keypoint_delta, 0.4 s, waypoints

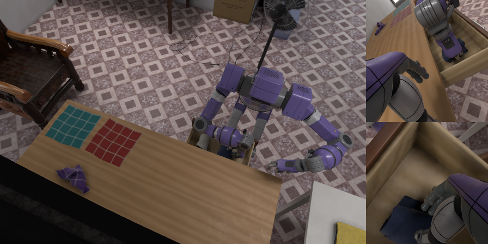R 332 1457 657, -64 73 25, 68 68 -26, 36, tips 15 21 124, 24 72 125, 6 72 125, -10 40 66. L 547 1282 472, 0 100 0, 96 0 -26, 85, tips 15 3 124, 24 -97 125, 7 -97 125, -10 -40 66. Base. Camera 2184, 1 86 52, 100 -1 0

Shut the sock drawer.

R484450506535545487550524480t500499500i500500500m500500500r500500500 L500500500t500500500i500500500m500500500r500500499 B500500500
